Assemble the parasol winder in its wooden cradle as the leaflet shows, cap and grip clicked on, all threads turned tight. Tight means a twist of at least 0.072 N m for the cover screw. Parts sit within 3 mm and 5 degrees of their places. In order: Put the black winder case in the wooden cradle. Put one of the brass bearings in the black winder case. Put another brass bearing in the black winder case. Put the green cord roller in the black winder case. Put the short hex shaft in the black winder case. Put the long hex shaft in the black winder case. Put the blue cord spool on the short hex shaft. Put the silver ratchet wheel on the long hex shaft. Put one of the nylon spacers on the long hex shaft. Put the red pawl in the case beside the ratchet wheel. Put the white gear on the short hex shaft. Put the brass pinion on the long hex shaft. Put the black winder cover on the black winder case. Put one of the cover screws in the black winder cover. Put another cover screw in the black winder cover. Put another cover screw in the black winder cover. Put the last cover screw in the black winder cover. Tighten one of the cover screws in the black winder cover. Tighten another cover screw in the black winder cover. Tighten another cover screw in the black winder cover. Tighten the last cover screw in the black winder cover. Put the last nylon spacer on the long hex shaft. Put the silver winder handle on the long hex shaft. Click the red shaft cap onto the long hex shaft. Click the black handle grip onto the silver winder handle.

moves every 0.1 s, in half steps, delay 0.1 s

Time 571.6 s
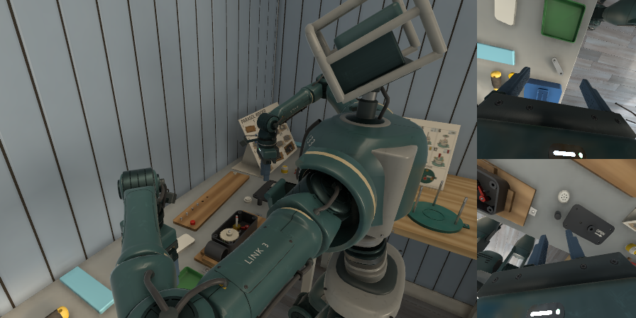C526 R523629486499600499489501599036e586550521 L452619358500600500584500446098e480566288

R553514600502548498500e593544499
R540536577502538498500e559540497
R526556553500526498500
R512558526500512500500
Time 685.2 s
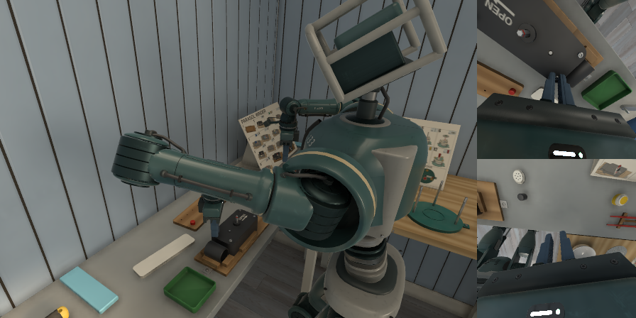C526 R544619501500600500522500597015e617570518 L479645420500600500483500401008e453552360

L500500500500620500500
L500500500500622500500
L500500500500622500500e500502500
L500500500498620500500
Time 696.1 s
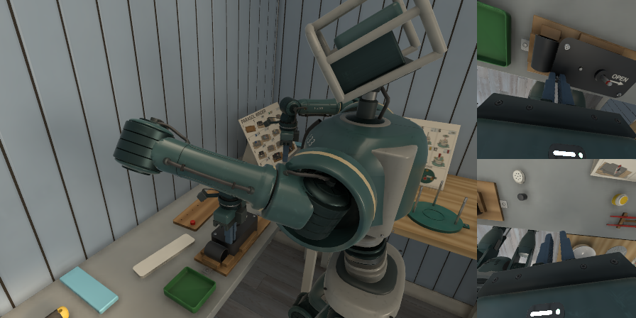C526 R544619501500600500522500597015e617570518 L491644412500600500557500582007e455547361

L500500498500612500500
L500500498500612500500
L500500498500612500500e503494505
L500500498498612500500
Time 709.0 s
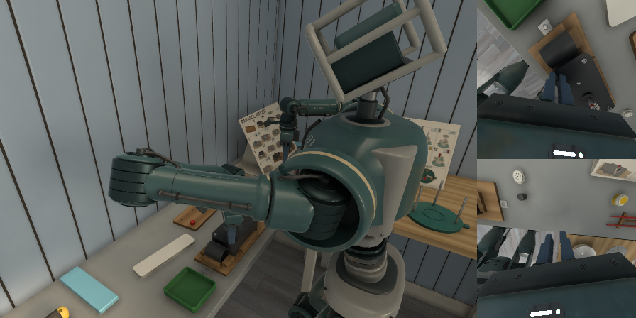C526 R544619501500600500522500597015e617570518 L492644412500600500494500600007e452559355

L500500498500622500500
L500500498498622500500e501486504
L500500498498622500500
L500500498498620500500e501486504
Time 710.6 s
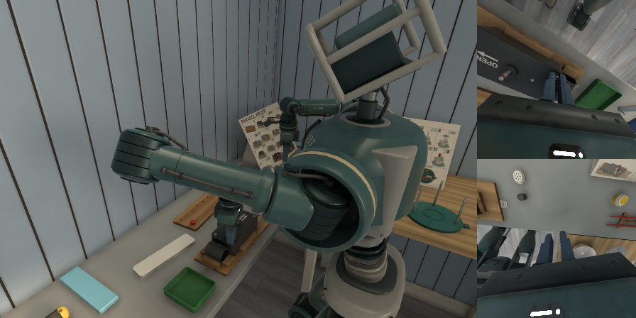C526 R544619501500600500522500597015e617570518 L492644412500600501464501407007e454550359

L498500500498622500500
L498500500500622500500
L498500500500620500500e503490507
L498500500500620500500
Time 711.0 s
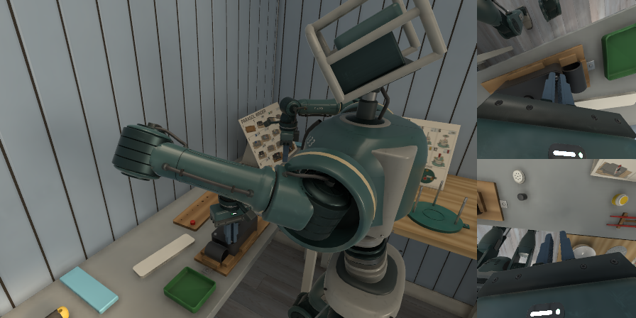C526 R544619501500600500522500597015e617570518 L492644412501600500404501471007e454549360

L500500500500612500500
L500500500500570500500
L500500500500526500500
hold
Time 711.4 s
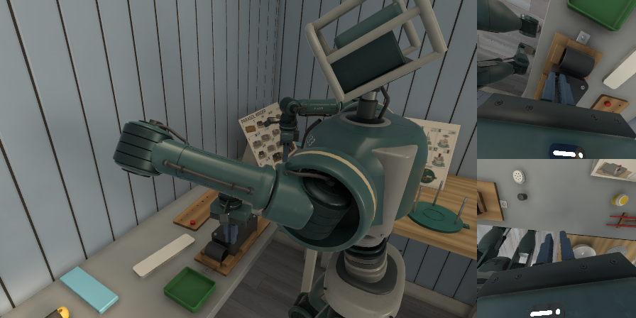C526 R544619501500600500522500597015e617570518 L492644412500600500410500543007e455548361

hold
L500500500500500500510
L500500500500500500507
hold
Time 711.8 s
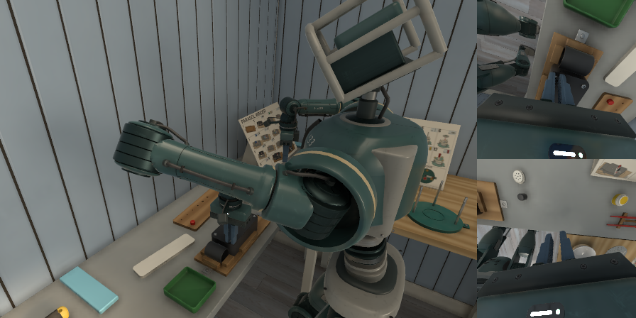C526 R544619501500600500522500597015e617570518 L492644412500600500410500545011e455548361

hold
L500500500500492500500
L500500500500452500500e500496498
L500500500500410500500
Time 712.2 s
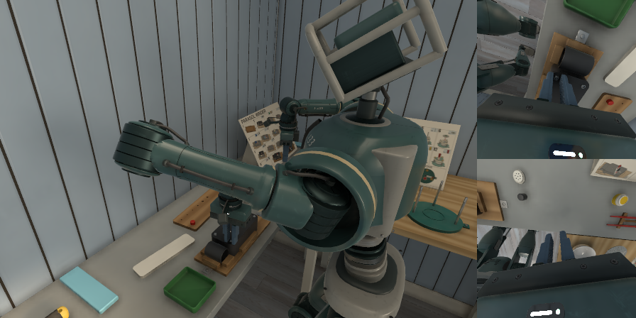C526 R544619501500600500522500597015e617570518 L492644412500600500409500543014e455548361

L500500500500390502500
L500500500500386502500e498504500
L500500500500386500500
L500500500502386500500
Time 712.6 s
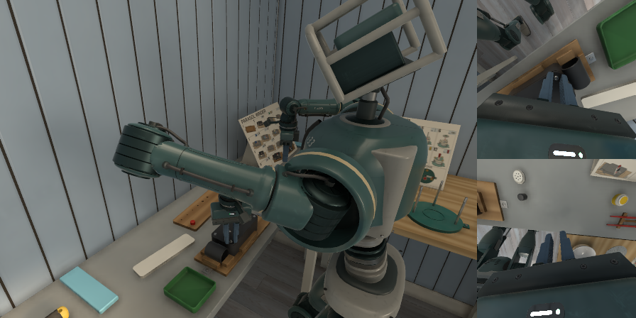C526 R544619501500600500522500597015e617570518 L492644412500600500405500470014e455548361

L500500500502384500500e497506493
L500500500500386500500
L500500500500386500500
L500500500500384500500e499508496
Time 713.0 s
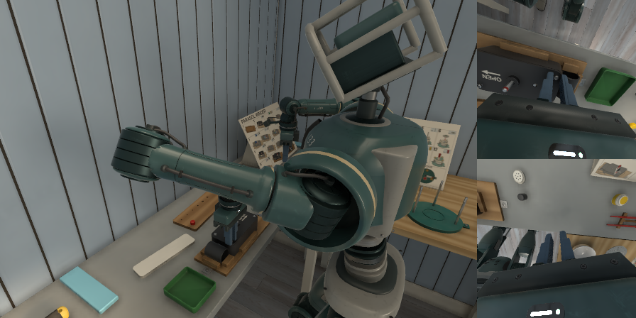C526 R544619501500600500522500597015e617570518 L492644412500600500459500409014e454550360

L500500498500384500500
L500500500500386500500
L500500500500384500500e498508498
L500500500500384500500
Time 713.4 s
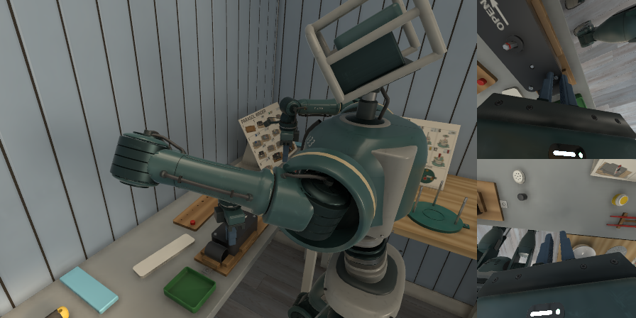C526 R544619501500600500522500597015e617570518 L492644411500600500541500409014e453552358

L500502500500386500500
L500502500500384502500e497508495
L500500500500384502500
L500498500502386500500
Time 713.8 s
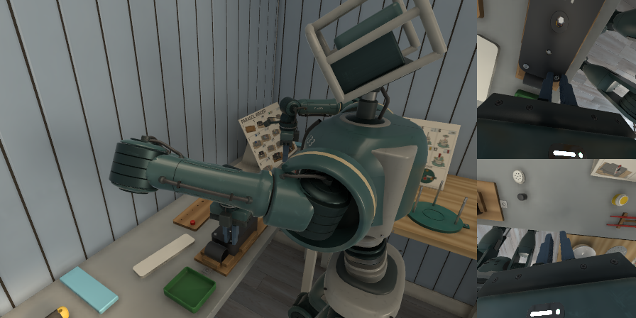C526 R544619501500600500522500597015e617570518 L492645411500600500596500472014e453554358

L500500500502386500500e499506496
L500500500500386500500
L500500500500386500500
L500500500500392500486
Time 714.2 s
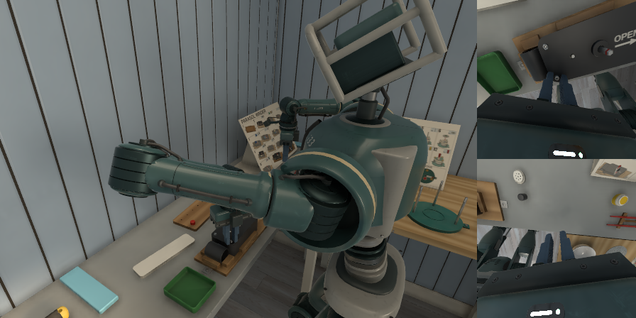C526 R544619501500600500522500597015e617570518 L492644412500600500584500554014e452556357

L500500500500432500500e500506500
hold
L498500498500496500500
L498500498500508500500
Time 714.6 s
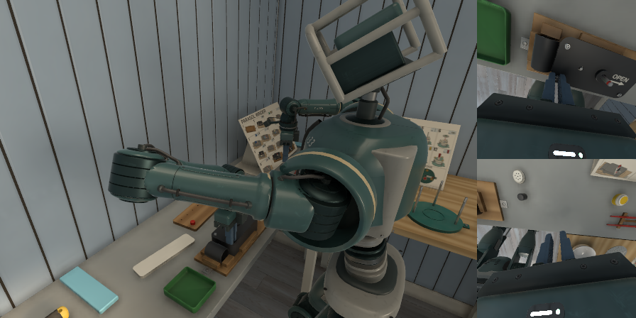C526 R544619501500600500522500597015e617570518 L492644412500600500547500588007e452557356

L498500498498548502500
L498500500498590502500e502488511
L498500500500612500500
L498500500500616500500e502486502
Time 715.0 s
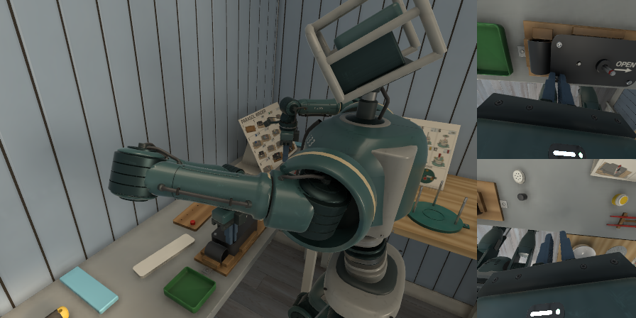C526 R544619501500600500522500597015e617570518 L492644412500600500573500568007e452557356

L500500500500616500500
L500500500500614500500
L500500500500616500500e503486507
L500500500500616500500
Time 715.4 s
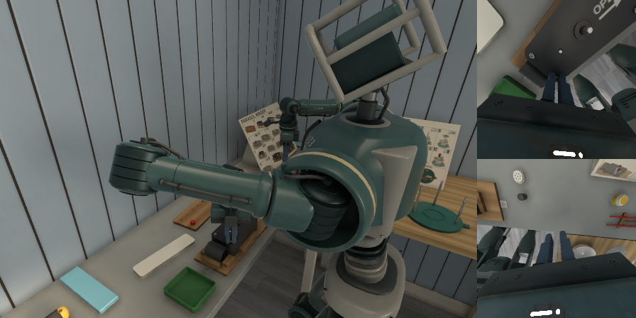C526 R544619501500600500522500597015e617570518 L492644412500600500599500490007e453555357

L500500500500614500500
L500500500500614500500e503490507
L500500498500616500500
L500500498500616500500
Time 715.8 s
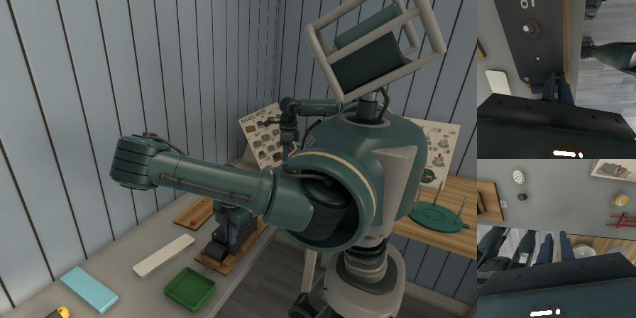C526 R544619501500600500522500597015e617570518 L492644412500600500558500418007e453552358

L500500498500616500500e505490507
L500500500498616500500
L502500498498616500500
L502500498498616500500
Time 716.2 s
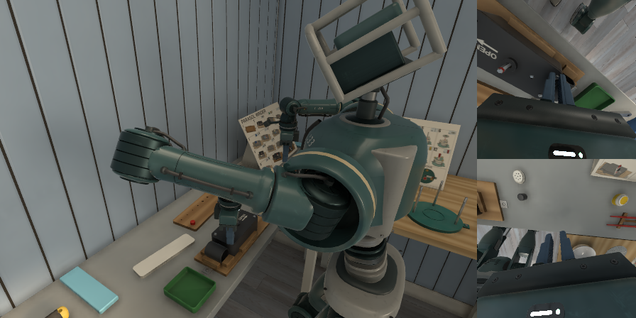C526 R544619501500600500522500597015e617570518 L492644412500600500477500403008e454550359

L500500498500616500500e503490505
L498500500500616500500
L498500500500614500500
L498500500500614500500e503490505
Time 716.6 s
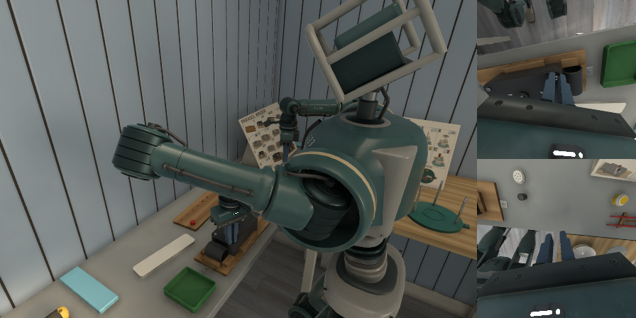C526 R544619501500600500522500597015e617570518 L492645412500600500411500454008e454549360

L500500500500616500500
L500500500500608500500
L502500500500570500500
hold
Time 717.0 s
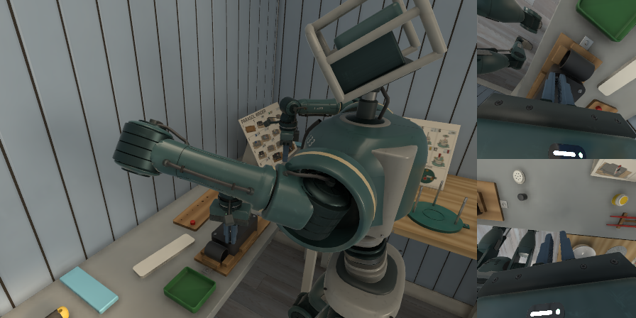C526 R544619501500600500522500597015e617570518 L492645411500600500406500534007e455547361

hold
hold
L500500500500500500510
L500500500500502500507
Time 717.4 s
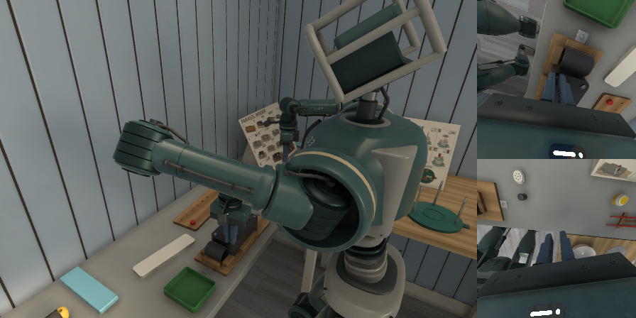C526 R544619501500600500522500597015e617570518 L492645411500600500410500544007e455547361

hold
hold
L500484500500498500500
L500456502500494500500
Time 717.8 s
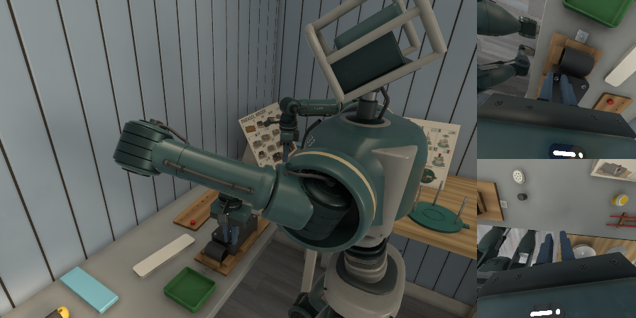C526 R544619501500600500522500597015e617570518 L492644411500600500411500545014e455547361

L501442508500470500500e510460485
L503452517500430500500e512466502
L504470523500400500503e512476516
L504488525500390500500e509486522
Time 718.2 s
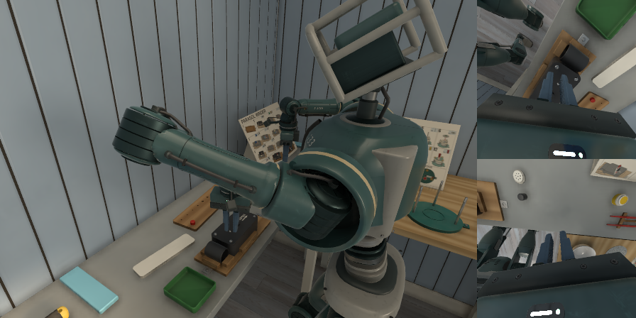C526 R544619501500600500522500597015e617570518 L492634414500600500401500511014e457541359

L504498527500386500500e509494530
L504500527500386500500e509492530
L506500525500386500500e510490528
L504500525500386500500e512490528
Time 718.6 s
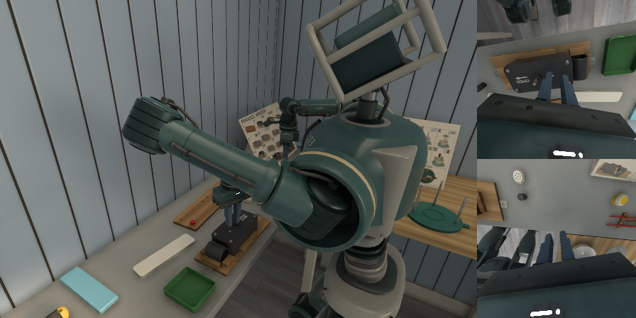C526 R544619501500600500522500597015e617570518 L493633419500600500425500433017e459538365

L504500527502386500500e514488529
L504500527502386500500e514486527
L504500525500386500500e516486529
L506500525500386500500e518486529
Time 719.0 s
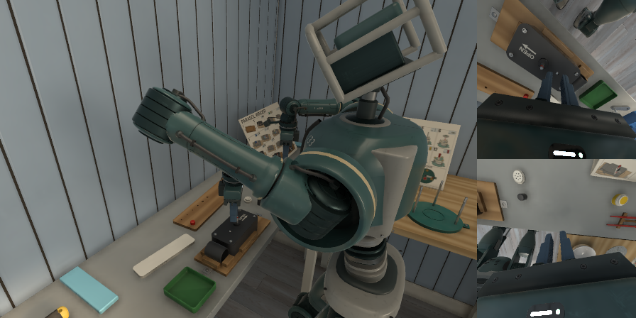C526 R544619501500600500522500597015e617570518 L494633425500600500501500400017e462536371

L504500527502386500500e520484529
L504500527502386500500e522482528
L504500527500386500500e524482530
L506500525500386500500e527482531
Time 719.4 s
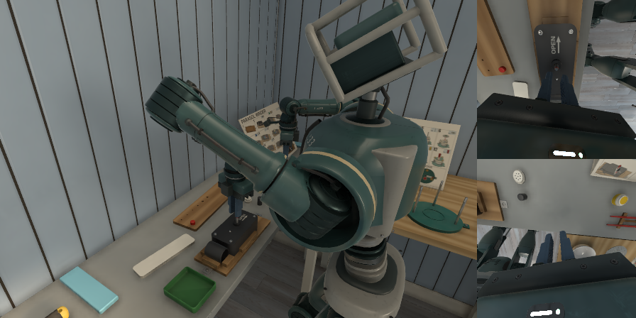C526 R544619501500600500522500597015e617570518 L495633431500600500575500434017e466532378

L504498525502388500500e530478529
L504498527502388500500e530480529
L504500527500386500500e535480534
L504500525500384500500
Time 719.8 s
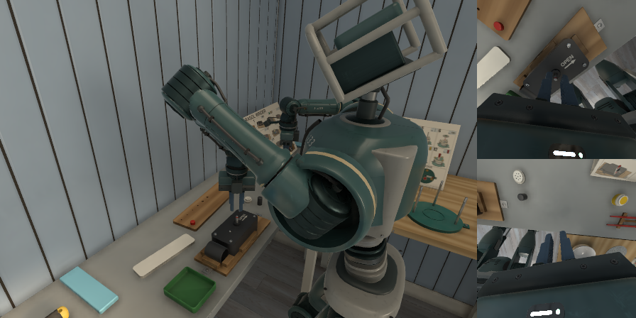C526 R544619501500600500522500597015e617570518 L496633436500600500599500512017e472528384

L504498527502386500500
L504500525502386500500
L504500525500386500500e530492527
L506500527500388500500e511506518
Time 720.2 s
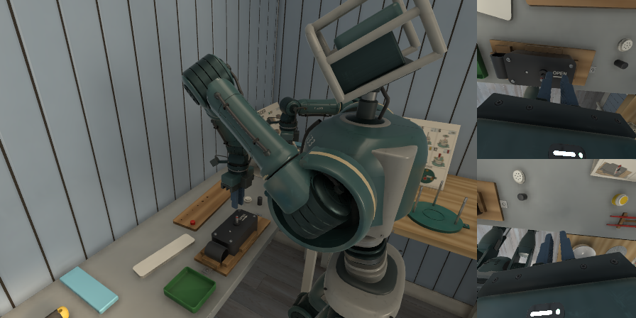C526 R544619501500600500522500597015e617570518 L497633442500600500556500583017e481524391

L504500525500386500500e500514514
L504500525500386500500e494518511
L504506525500392500500e492522511
L505518521502404500500e505518521
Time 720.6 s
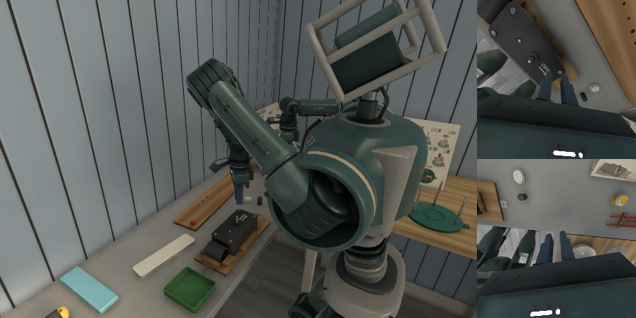C526 R544619501500600500522500597015e617570518 L498633447500600499476501597017e482526395

L503530517502428500500e516512527
L501536508500462500500
L500532502500488500500
hold
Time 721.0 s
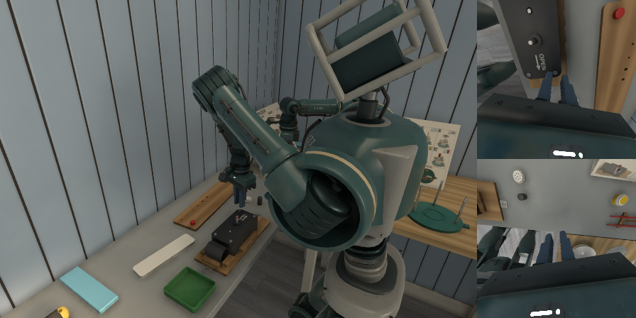C526 R544619501500600500522500597015e617570518 L499640450500600499437500578017e484530400

L500502500
hold
hold
L500508498
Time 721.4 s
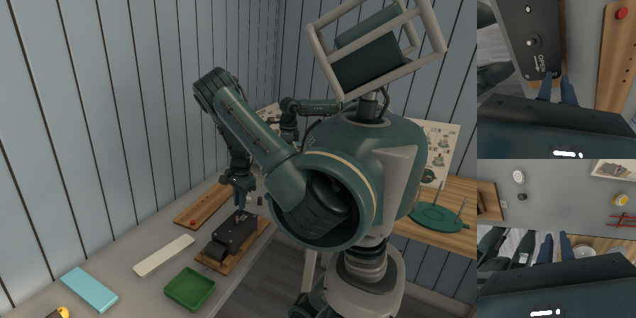C526 R544619501500600500522500597015e617570518 L499641450500600500437500578017e484531400

L501516496e490514500
L503516496e486518500
L501512496e488514498
L500506498
